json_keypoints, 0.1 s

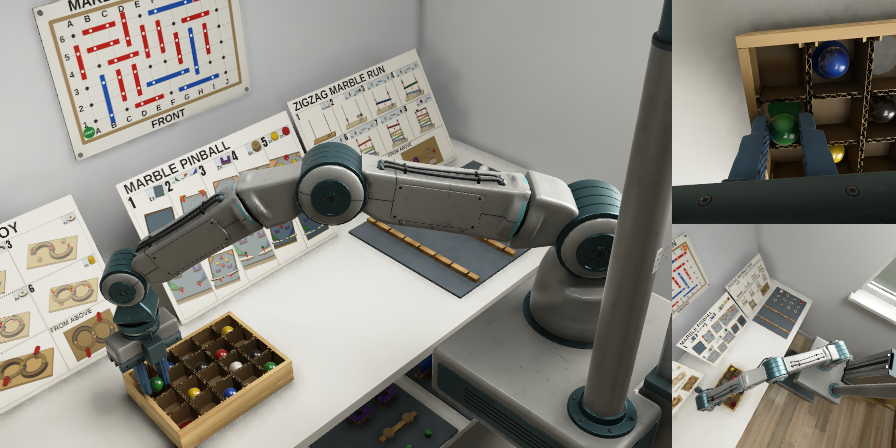R 525 514 824, -1 1 -100, 0 -100 -1, 24. Base. Camera -375 842 1741, 63 -53 -57, -67 -74 -6
{"arm": {"points": [525.5, 513.7, 943.8, 524.6, 536.4, 824.0, 524.7, 492.5, 823.7]}, "base": [0.0, 0.0, 0.000]}

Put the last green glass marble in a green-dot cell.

{"arm": {"points": [525.2, 513.7, 943.7, 524.3, 543.7, 823.9, 524.6, 485.3, 823.5]}}
